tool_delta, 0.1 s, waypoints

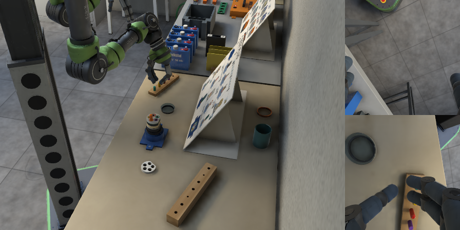R -61 860 1271, -10 99 -2, -90 -8 42, 11, tips 0 -14 146, 12 14 146, -12 13 146. L -253 760 1683, 0 100 0, -72 0 69, 126, tips 0 75 145, 12 -74 147, -12 -74 147. Base. Camera 1802, 0 64 77, 100 0 0

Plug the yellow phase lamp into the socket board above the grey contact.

R434524519499500500500t500500500i500500500m500500500 L500500500500500500500 B500500500
